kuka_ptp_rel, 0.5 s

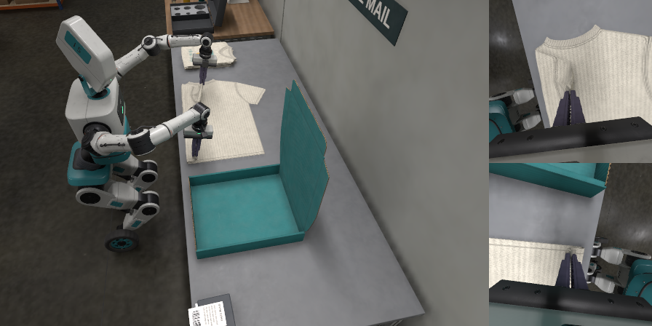R joints -57 143 58 86 -56 92 -50, 460 -239 46, -21 1 -98, -98 2 21, 4. L joints 115 20 -118 42 123 -106 106, 563 260 103, -19 0 -98, 98 -2 -19, 3. Torso joints 175. Base. Camera 459 -1339 1181, 15 65 -75, 98 -21 1

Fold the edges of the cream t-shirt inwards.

R: PTP_REL {A1 -3.17, A2 1.99, A3 -0.76, A4 -3.64, A5 0.28, A6 -0.35, A7 -2.14}
R: GRIP(0.0)
L: PTP_REL {A1 -7.19, A2 -2.93, A3 -2.17, A4 -5.94, A5 0.04, A6 5.56, A7 -3.49}
L: GRIP(0.0)
SET_torso({t1 1.5})
